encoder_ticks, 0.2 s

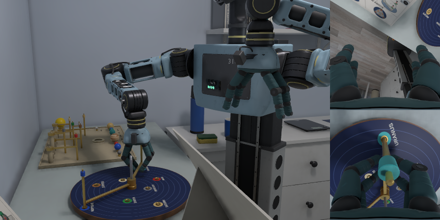R joints 74 52 -93 122 75 -81 -56, 375 -150 49, -1 3 -100, -61 79 3, 13, tips 18 -14 130, 19 15 131, -19 14 131, -19 -14 130. L joints 114 69 -86 120 -68 108 -35, 371 263 307, 0 0 -100, 0 -100 0, 112, tips 19 66 131, 19 -66 131, -19 -66 131, -19 66 131. Torso joints 723. Base. Camera 1007 615 448, -69 -70 -21, -71 70 0
2892,2639,995,3437,2899,1127,1406,13,18,-14,130,19,15,131,-19,14,131,-19,-14,130,3347,2831,1069,3415,1270,3278,1651,112,19,66,131,19,-66,131,-19,-66,131,-19,66,131,723,0,0,2048

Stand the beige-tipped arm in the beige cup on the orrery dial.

2947,2649,1017,3463,2963,1088,1413,15,18,-15,131,19,15,131,-19,15,131,-19,-16,131,3346,2833,1068,3417,1268,3276,1651,112,19,66,131,19,-66,131,-19,-66,131,-19,66,131,724,0,0,2048
